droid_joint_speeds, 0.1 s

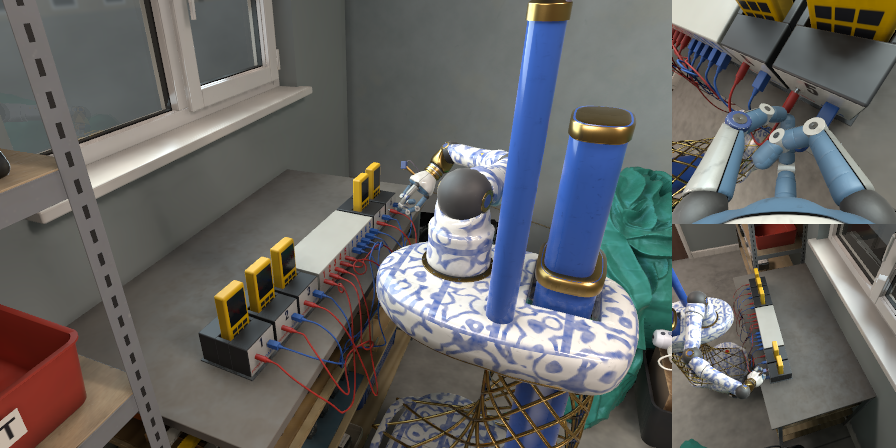R joints 106 99 85 66 134 -87 -129, 343 -402 812, 45 62 -64, 9 -74 -66, 7, tips 0 -5 142, -18 -10 95, -5 8 146. Torso joints 523. Base. Camera -128 921 1501, 42 -78 -47, -89 -46 -4

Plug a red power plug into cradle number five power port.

[0.01, 0.00, 0.00, 0.03, 0.00, 0.01, 0.00, 0.93, 0.000, 0.000, 0.000, 0.000, 0.000, 0.000, 0.000, 0.000, 0.000, 0.000, 0.000, 0.000, 0.00]
